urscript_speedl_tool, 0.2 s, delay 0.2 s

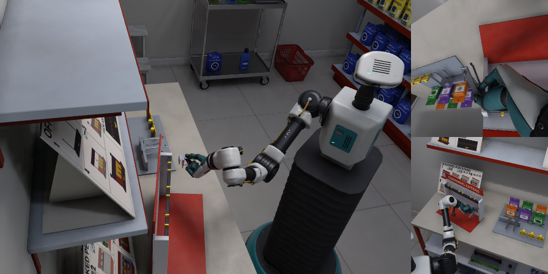R 30 1011 1060, -73 12 67, -5 97 -22, 0, tips 15 40 124, 16 54 125, 7 45 63, -10 43 56, -22 42 51. Base. Camera 1226, 6 65 76, 100 -10 0

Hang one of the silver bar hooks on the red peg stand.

speedl(in_tool([-0.141, -0.059, -0.049, -0.05, 0.14, -0.08]), a=5)
rq_move(255)
set_thumb([0.000, 0.000, 0.000])
set_index([0.000, 0.000, 0.000])
set_middle([0.000, 0.000, 0.000])
set_ring([0.000, 0.000, 0.000])
set_little([0.000, 0.000, 0.000])
set_base([0.000, 0.000, 0.00])
